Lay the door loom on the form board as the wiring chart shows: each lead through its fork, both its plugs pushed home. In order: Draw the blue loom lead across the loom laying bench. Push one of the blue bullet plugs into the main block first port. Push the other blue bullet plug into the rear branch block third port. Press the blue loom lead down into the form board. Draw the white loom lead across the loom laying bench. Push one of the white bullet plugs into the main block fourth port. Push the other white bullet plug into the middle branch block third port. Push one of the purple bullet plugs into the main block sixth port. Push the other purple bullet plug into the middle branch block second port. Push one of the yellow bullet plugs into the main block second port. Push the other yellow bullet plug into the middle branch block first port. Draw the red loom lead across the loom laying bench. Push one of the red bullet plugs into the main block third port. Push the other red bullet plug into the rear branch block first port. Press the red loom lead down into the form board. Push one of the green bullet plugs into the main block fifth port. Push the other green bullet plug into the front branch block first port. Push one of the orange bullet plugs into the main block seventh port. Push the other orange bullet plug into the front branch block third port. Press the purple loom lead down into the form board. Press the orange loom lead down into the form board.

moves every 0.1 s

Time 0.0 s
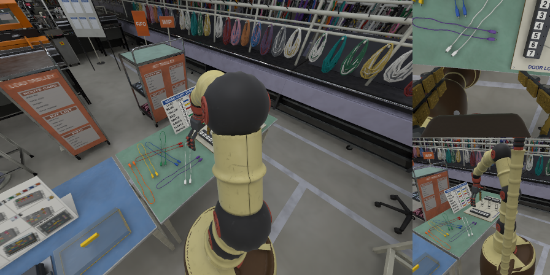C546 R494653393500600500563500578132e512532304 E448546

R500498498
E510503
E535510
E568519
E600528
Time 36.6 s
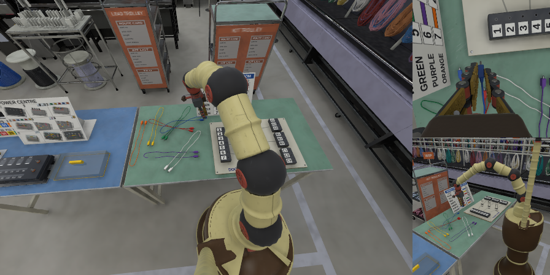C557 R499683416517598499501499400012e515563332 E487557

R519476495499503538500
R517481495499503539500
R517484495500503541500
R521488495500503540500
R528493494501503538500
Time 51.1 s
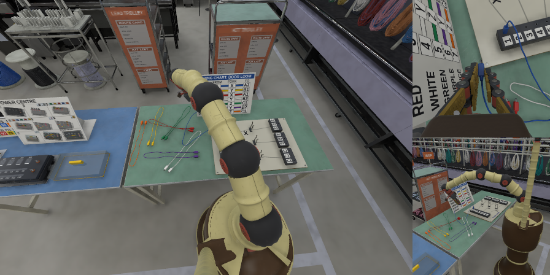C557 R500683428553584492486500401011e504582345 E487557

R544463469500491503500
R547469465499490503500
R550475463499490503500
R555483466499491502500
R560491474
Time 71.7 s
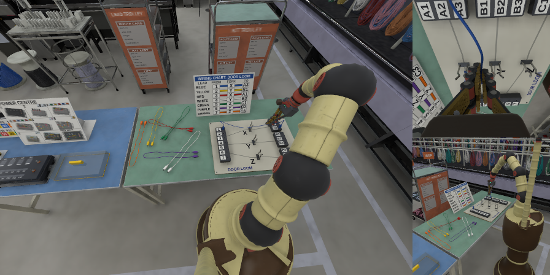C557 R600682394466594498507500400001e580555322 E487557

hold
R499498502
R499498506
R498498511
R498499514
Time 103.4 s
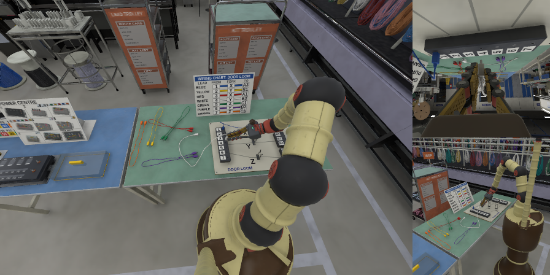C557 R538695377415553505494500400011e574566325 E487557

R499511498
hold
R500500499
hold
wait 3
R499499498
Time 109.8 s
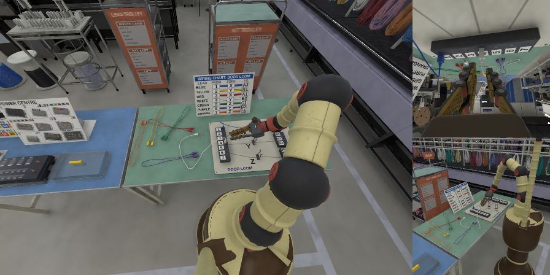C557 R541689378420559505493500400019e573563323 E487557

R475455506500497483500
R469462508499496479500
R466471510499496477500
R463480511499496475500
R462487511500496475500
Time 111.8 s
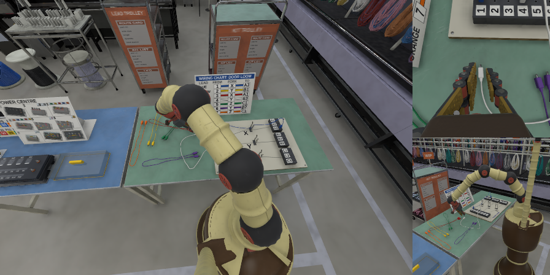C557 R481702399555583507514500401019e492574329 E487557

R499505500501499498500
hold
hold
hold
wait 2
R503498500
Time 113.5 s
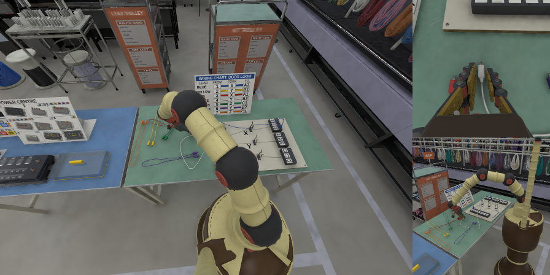C557 R482713400556583507514499401019e489582333 E487557

R501503499
hold
hold
R501500499500501501481
R500500499
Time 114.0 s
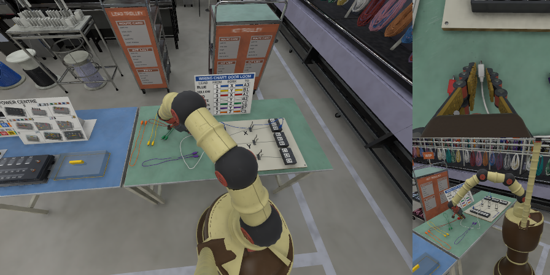C557 R482713400556583508514500401018e488583334 E487557

R500500499500500500500
hold
hold
hold
hold
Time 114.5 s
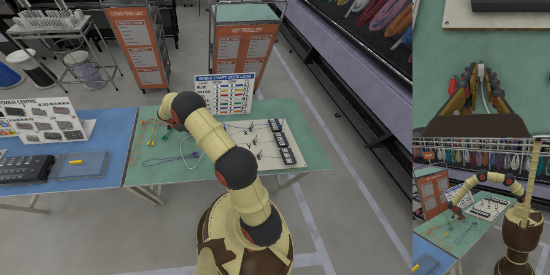C557 R481714400556582508513500401012e488583334 E487557

hold
hold
R501492498
R501483498
R501467499
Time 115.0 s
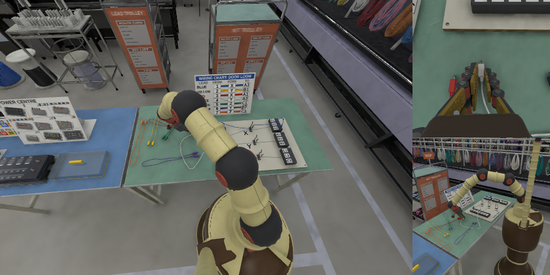C557 R482711400556583508514500401011e489581332 E487557

R504456498
R509449497
R517450494499501501500
R527454491
R536458488499502502500
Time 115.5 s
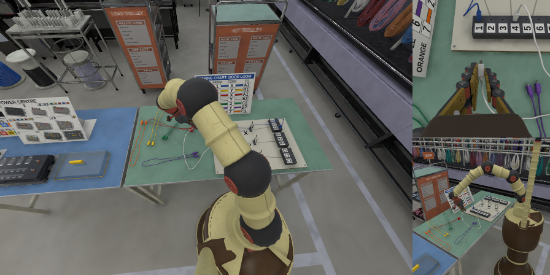C557 R488688398554584507513500401011e497564325 E487557

R543462485499502502500
R548464483499502502500
R552469480499502502500
R555474479499502503500
R557479477499502503500
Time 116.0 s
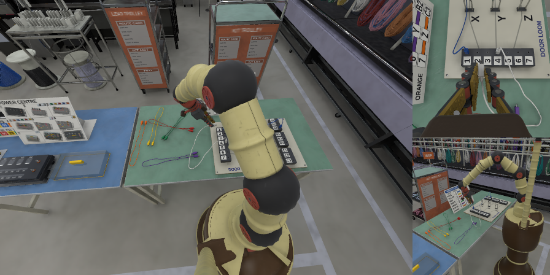C557 R511672389550586505511500401011e515546312 E487557

R559484478499502502500
R561492484499503500500
R563500491500506499500
R562512498500509496500
R560520502500512494500
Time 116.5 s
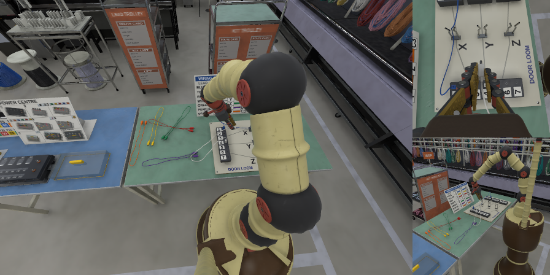C557 R541670382549587501502500400011e529540306 E487557

R558526503500514493500
R557526503500513495500
R557522500500510497500
R555518498501508498500
R550515496501506499500
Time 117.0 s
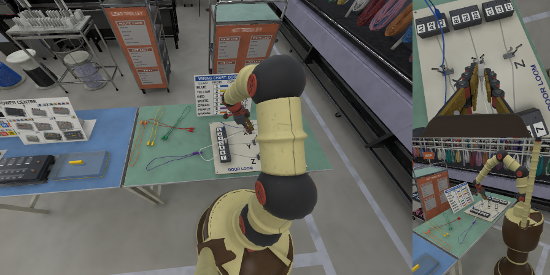C557 R569683382554584489482499402011e538548317 E487557

R544513496501504499500
R538511496500503499500
R532510496500502499500
R523506497
R514503497501501499500
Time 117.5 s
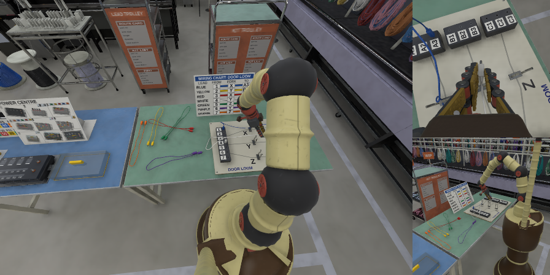C557 R587689380553583486476499403011e546551321 E487557

R506500498
R502499499
hold
hold
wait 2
R499498498
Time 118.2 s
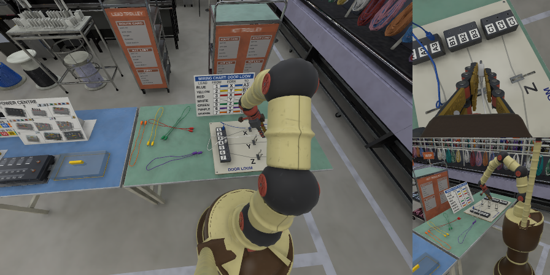C557 R589689380554583486476499403011e547552321 E487557

hold
hold
R499499499
hold
R500499499
R502502499
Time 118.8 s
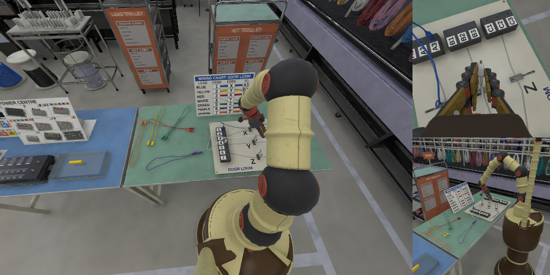C557 R589689380554583486476499403011e547552321 E487557

R505507498
R509515497
R512521496
R515525495
R517525495
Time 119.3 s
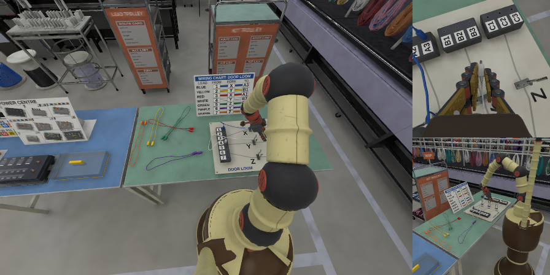C557 R595699378554583485475499403011e550557325 E487557

R521521493
R526516492e515510509
R533504492501499501500
R538493491502498503500
R538483492503495512500
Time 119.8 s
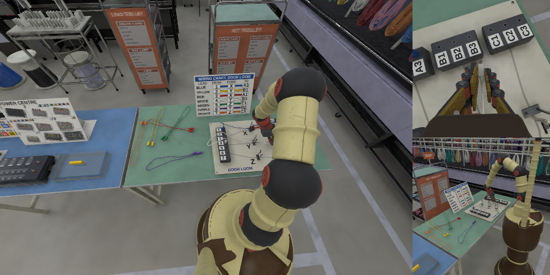C557 R610704374551585488477500403011e559560326 E487557

R534478494504491520500
R529479498504490524500
R525485500503491523500
R523489502502492523500
R524491503501492524500
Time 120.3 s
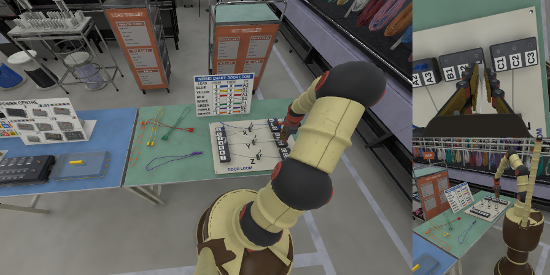C557 R624697374514599498493499400011e575550316 E487557

R525493503501493525500
R529495503501494527500
R532495504501495529500
R535498504501497530500
R537503503500499529500
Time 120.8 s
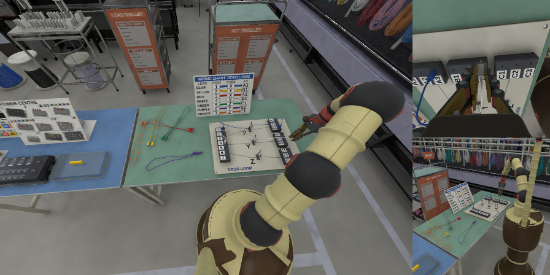C557 R641695376466594499502500400011e600564317 E487557

R535507502500501527500
R531508501500503525500
R523508500500504523500
R503504498500504525500
R483500498500504526500
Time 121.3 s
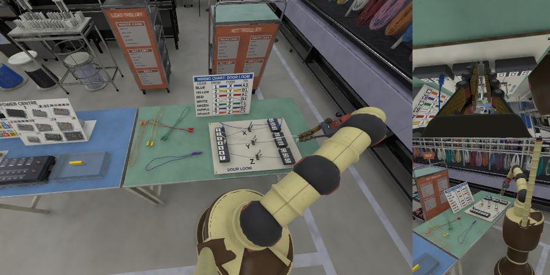C557 R651699376430571503496500400011e624596320 E487557

R472498497501503521500
R470497497501502514500
R472496497500501509500
R475496497500501507500
R483497498
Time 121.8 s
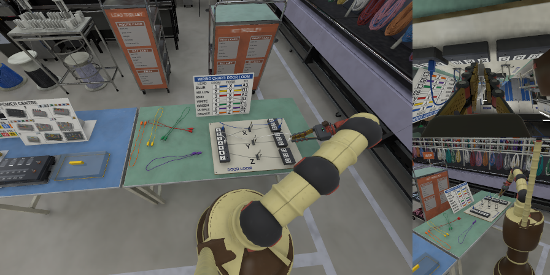C557 R638698376417555506493500400011e626600320 E487557

R489498498500500503500
R494498499
R497499499500500501500
R499498499
hold
hold
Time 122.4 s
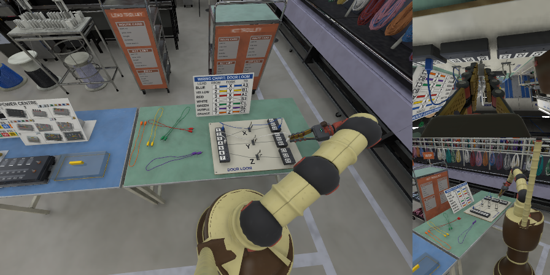C557 R637698376416554506493500400011e625600320 E487557

hold
R498498498
hold
hold
hold
R500503499
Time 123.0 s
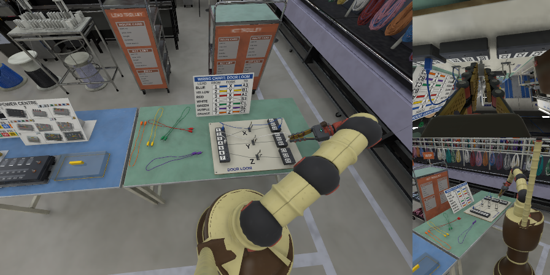C557 R636698376416554506493500400011e625600320 E487557

R501508498
R499509498
R497506499
R497503499
R498503498
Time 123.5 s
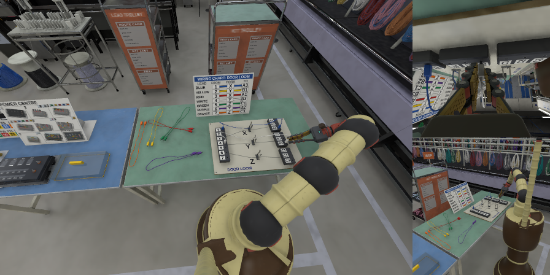C557 R636702376416554506493500400011e626603321 E487557

hold
hold
hold
R498502499
R497504499
R497506499
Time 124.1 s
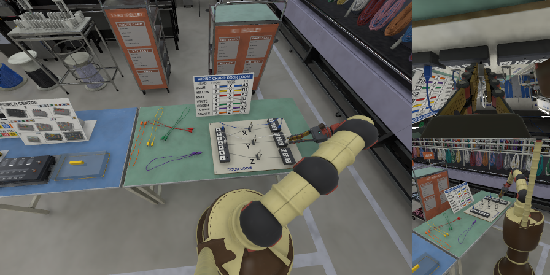C557 R637703376416553506493500400011e626604321 E487557

R496507499
R496509499
R495511499
R495509499
R495512499
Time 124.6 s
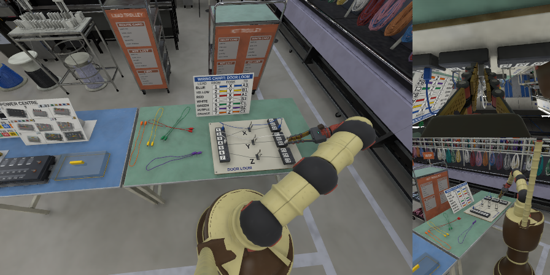C557 R637704377415553506493500400011e627606322 E487557

R494514499
R499498499500500499500
R498498499
hold
hold
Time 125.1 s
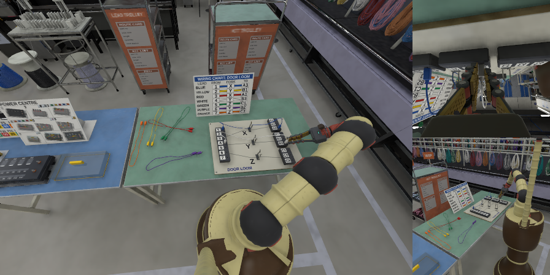C557 R636704376415553505494500400011e627605321 E487557

hold
hold
R498499499500501499500
hold
hold
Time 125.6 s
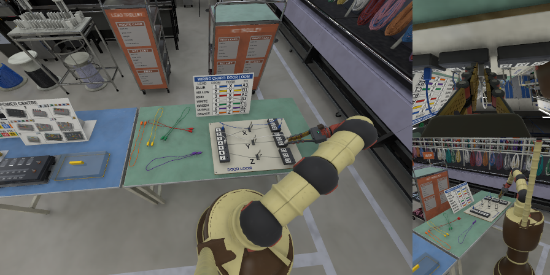C557 R636704376416554506493500400011e626604321 E487557

R498500499500500500510
R498500499500500500507
hold
hold
hold
hold
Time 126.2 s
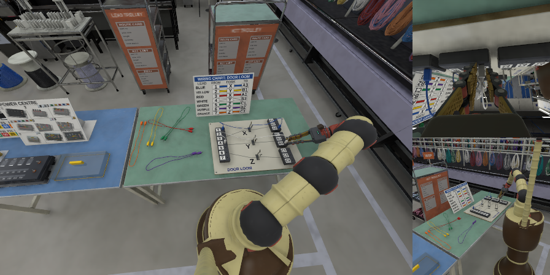C557 R636704376416554506493500400018e626604321 E487557

R500497498
R506494497
R512489498
R514477498
R511464498500500499507
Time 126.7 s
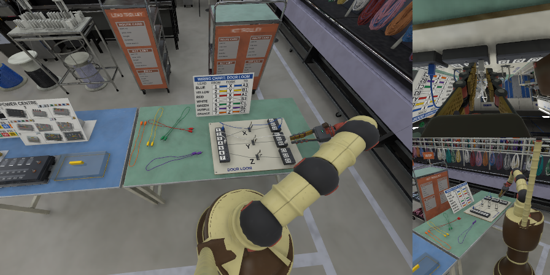C557 R640699375416554506493500400019e627604320 E487557

R499452500500499496500
R483449502500498493500
R467452505499497489500
R458459506499497484500
R454471507499496479500
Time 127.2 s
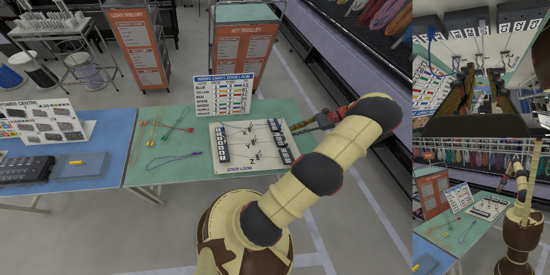C557 R628677378428569503496500400026e613576318 E487557

R452481507500495476500
R451488507500495475500
R452491507500495475500
R453498507497495476500
R456504506494495478500
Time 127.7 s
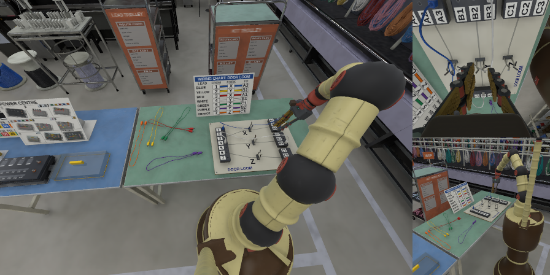C557 R605673383464593495505496400026e584550315 E487557

R466508505492496483500
R478507503492497489500
R490504500495498495500
hold
R499498497500500500500
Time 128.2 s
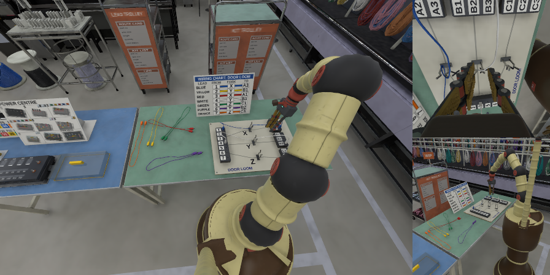C557 R598677383477596485507486401026e574548318 E487557

hold
R498498499
hold
hold
R500499499
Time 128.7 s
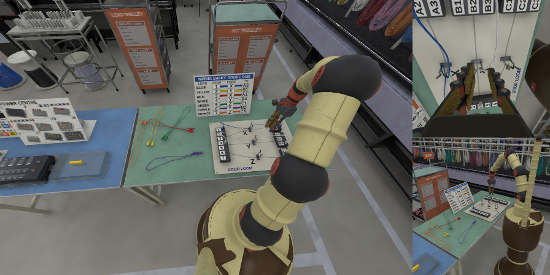C557 R597677384477596485507486401026e573548318 E487557

hold
hold
hold
R491497497501500499493
R482496495501499497500
R468494493503497494500
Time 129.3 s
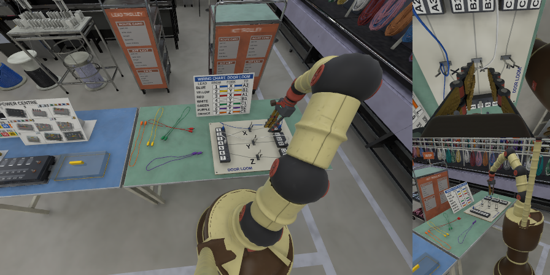C557 R594676383479597485508487401026e571547317 E487557

R457492490504496492500
R450492488505496491500
R448492488505496490500
R448493489504496490500
R447494489504496491500
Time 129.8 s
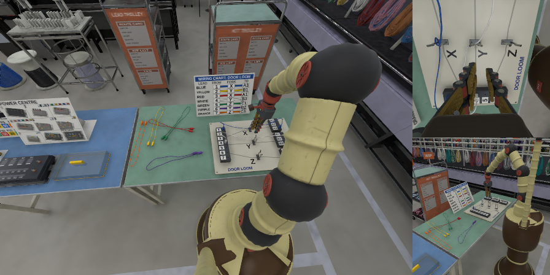C557 R571673379497600492513492401019e554537306 E487557

R446495489505497491500
R444496488505497490500
R442496487505496490500
R441496487505496490500
R440497487505496490500
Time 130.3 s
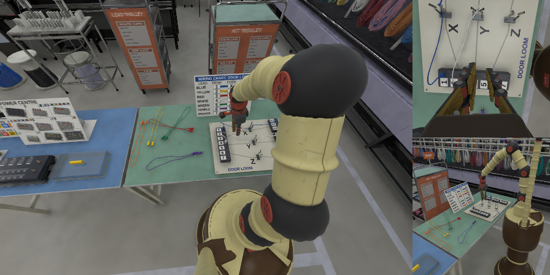C557 R542672374516599501519498402019e539533296 E487557

R439498486504496490500
R437499486503497489500
R437501487503497489500
R441510487503497490500
R447520488503497491500
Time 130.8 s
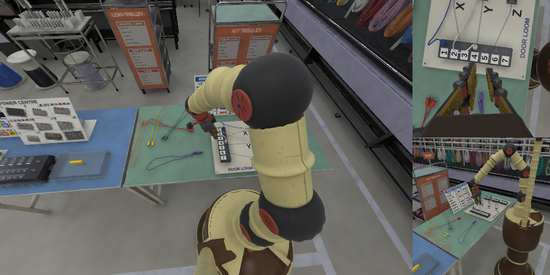C557 R510673368537593509525500403019e522536296 E487557

R454528489502497492500
R460532491502497493500
R465534492502498494500
R469534492502498495500
R472532493502498496500
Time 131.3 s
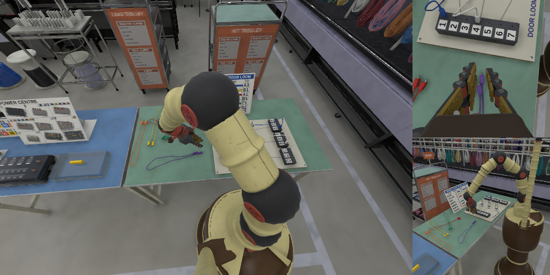C557 R489689364549586515529500404019e501548304 E487557

R475529494501499496500
R482522495501499497500
R489514496
R496505498
hold
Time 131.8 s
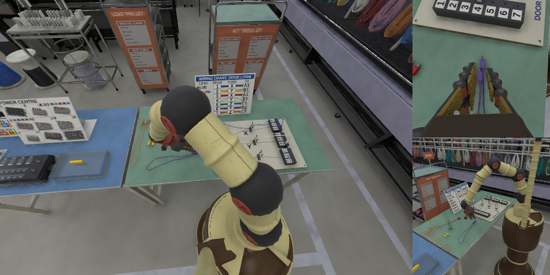C557 R481700362553583517531500405019e491557308 E487557

R501499500500500500500
hold
hold
hold
hold
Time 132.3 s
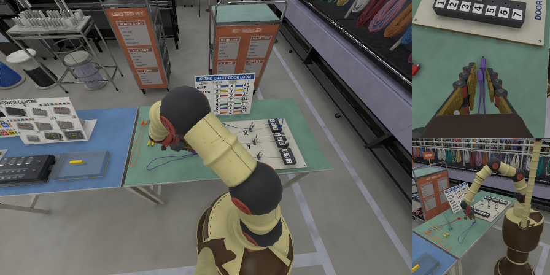C557 R481700362553583517531499405019e490558308 E487557

R503498499
R504498499
R503498499
hold
hold
R505499500
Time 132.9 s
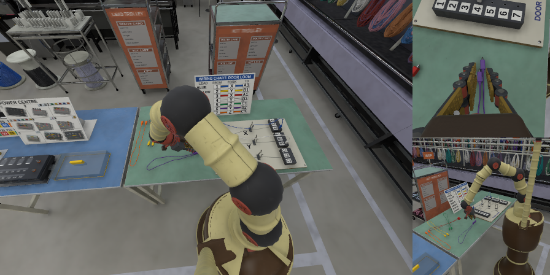C557 R481700362553583517531500405019e490558308 E487557

R511501502
R518504504e503501508
R523507505501499500500
R523511504
R521516503
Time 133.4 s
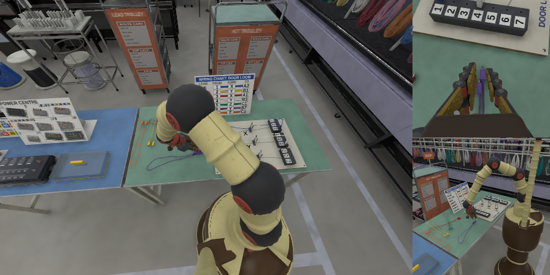C557 R489704364553583517531500405019e493559311 E487557

R514518503
R508520501
R504517498
R503512495
R505506489
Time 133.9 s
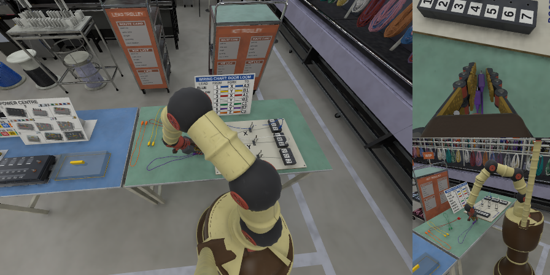C557 R493714364553583518531500405019e491564314 E487557

R507501484
R507498481
R506497479
R507497479
R506494482
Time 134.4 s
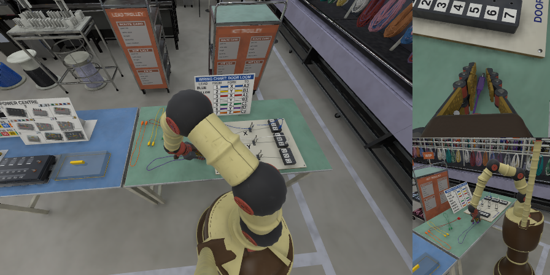C557 R496714355553583518532501405019e492562310 E487557

R503487489
R498481497
R489484506
R481491511
R477496513499501500500
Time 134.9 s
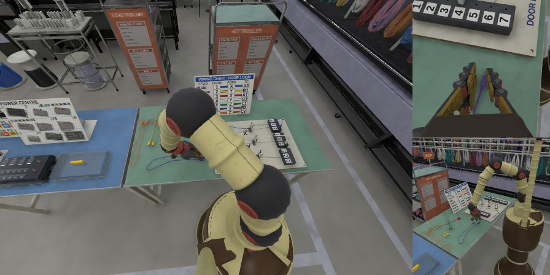C557 R492708355553583518531501405019e492559308 E487557

R477498514
R477498514500501500500
R479498512
R484498510501501501500
R490498506
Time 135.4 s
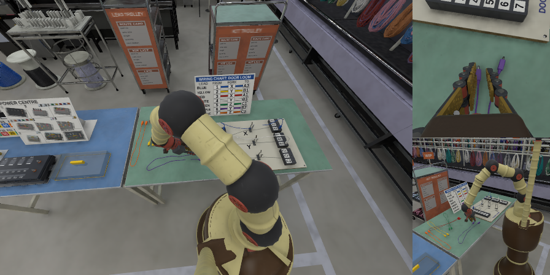C557 R481708362554583517530500405019e487563310 E487557

R496498503
hold
hold
R501502500500502500500
R501506500500504500500
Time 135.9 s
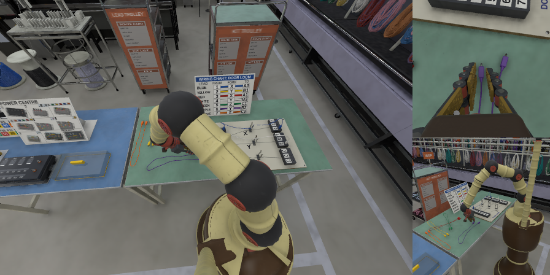C557 R479709363554583516528500404019e486564311 E487557

R502511501500504500500
R502513500500503500500
R502512499
R501509499
R501504499
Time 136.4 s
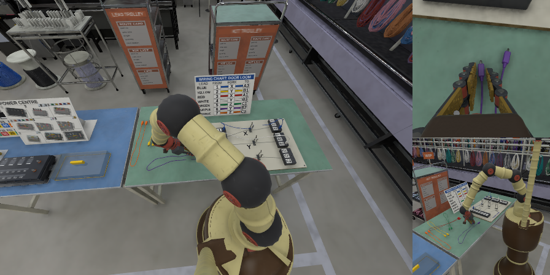C557 R480715363554583514524500403019e484569314 E487557

R501502499
hold
hold
R502500499500500500481
hold
hold
